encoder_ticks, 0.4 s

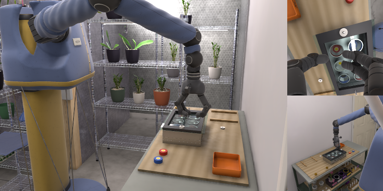R joints 108 38 -125 94 -65 12 -14, 829 -301 134, 1 0 -100, -93 37 -1, 33, tips 0 -28 159, 15 27 160, -15 27 160. Torso joints 751. Base. Camera 870 -1510 551, -21 94 -26, 98 22 -1
3277,2479,626,3112,1306,2184,1885,33,0,-28,159,15,27,160,-15,27,160,751,0,0,2048

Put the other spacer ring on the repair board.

3305,2549,605,3176,1296,2168,1666,33,0,-28,159,15,27,160,-15,28,160,751,0,0,2048
